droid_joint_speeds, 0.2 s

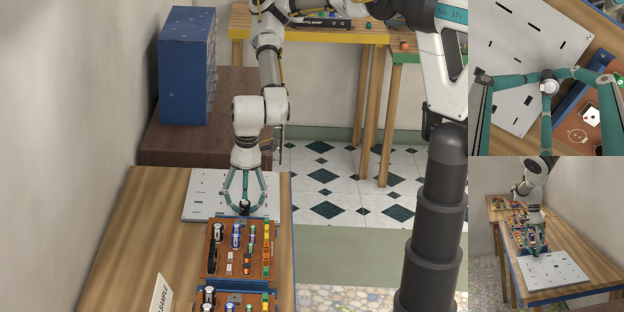R joints -2 78 -45 127 49 -72 6, 278 -418 28, -9 -9 -99, 70 71 -12, 21, tips 0 -13 197, 18 9 199, -15 10 199. Torso joints 523. Base. Camera 1445 790 1033, -61 -65 -45, -74 67 2

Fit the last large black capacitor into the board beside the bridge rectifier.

[0.47, -0.61, -0.18, -0.24, -0.03, -1.07, -0.05, 0.68, 0.000, 0.000, 0.000, -0.006, 0.005, -0.005, 0.002, -0.001, -0.005, 0.000, 0.000, 0.000, 0.00]
